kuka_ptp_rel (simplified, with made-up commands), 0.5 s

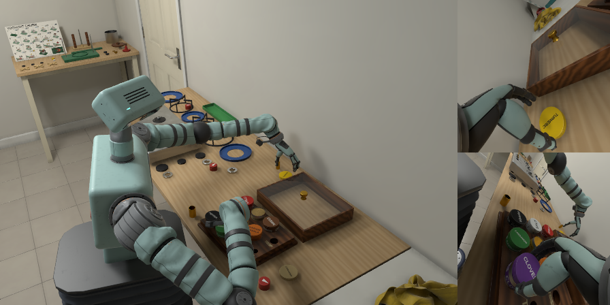R joints 48 53 -50 135 82 -79 37, 347 -68 75, 0 0 -100, 38 93 0, 51, tips 13 6 105, 20 70 105, 5 70 105. L joints 65 42 -34 42 105 -76 -25, 669 303 53, 0 0 -100, -71 71 0, 70, tips 13 2 105, 20 -81 105, 5 -81 105. Torso joints 254. Base. Camera 117 -1016 969, 19 84 -51, 97 -25 -4

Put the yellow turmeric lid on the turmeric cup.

R: PTP_REL {A1 -0.88, A2 -0.41, A3 -0.42, A4 -0.55, A5 -1.19, A6 0.55, A7 -0.79}
R: GRIP(36.5)
L: PTP_REL {A1 -0.74, A2 -1.47, A3 0.27, A4 -2.12, A5 -0.76, A6 1.74, A7 -2.52}
L: GRIP(70.0)
